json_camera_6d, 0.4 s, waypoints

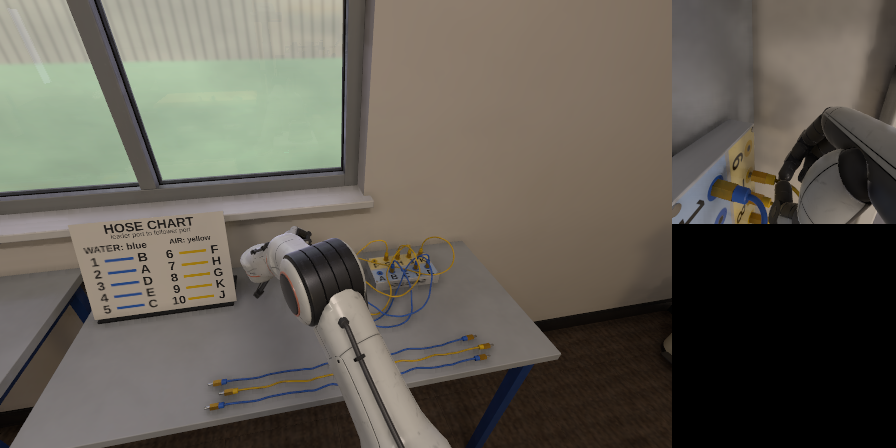R -74 116 1061, 74 27 62, -42 -53 74, 0, tips 24 55 155, 26 77 158, 9 62 105, -14 57 94, -30 55 84. Base. Camera 774, 0 -83 -56
{"arm": {"position": [-0.074, 0.116, 1.061], "rotation": [-0.521, 0.807, 0.279, -0.424, -0.528, 0.736], "gripper": 0.000, "thumb": [0.024, 0.055, 0.155], "index": [0.026, 0.077, 0.158], "middle": [0.009, 0.062, 0.105], "ring": [-0.014, 0.057, 0.094], "little": [-0.030, 0.055, 0.084]}, "base": [0.000, 0.000, 0.000]}

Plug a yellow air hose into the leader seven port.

{"arm": {"position": [-0.074, 0.117, 1.061], "rotation": [-0.521, 0.807, 0.279, -0.424, -0.528, 0.736], "gripper": 0.000, "thumb": [0.026, 0.072, 0.147], "index": [0.029, 0.060, 0.148], "middle": [0.009, 0.062, 0.100], "ring": [-0.014, 0.057, 0.090], "little": [-0.029, 0.055, 0.080]}, "base": [0.000, 0.000, 0.000]}
